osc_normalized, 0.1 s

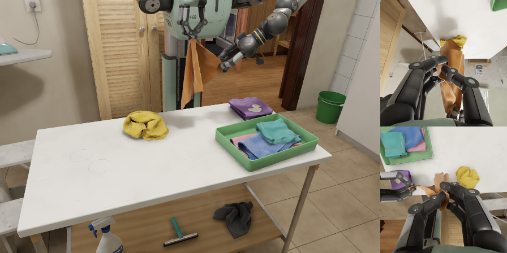R 465 -201 1172, 13 -1 -99, -2 -100 1, 0, tips 0 -3 142, 23 2 144, 0 13 148, -23 2 145. L 460 -70 1049, -30 -69 -66, 93 -38 -2, 0, tips 0 4 143, 23 -1 144, 0 -13 149, -23 -1 144. Base. Camera 1327 -592 1374, -78 36 -51, 40 92 3

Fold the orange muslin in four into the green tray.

[0.003, -0.008, -0.005, 0.004, -0.001, -0.080, 1.00, 0.000, 0.000, 0.000, 0.000, 0.000, 0.000, 0.000, 0.000, 0.000, 0.000, 0.000, 0.000, 0.004, 0.010, 0.016, 0.033, -0.013, 0.020, 1.00, 0.000, 0.000, 0.000, 0.000, 0.000, 0.000, 0.000, 0.000, 0.000, 0.000, 0.000, 0.000, 0.000, 0.000, 0.000]
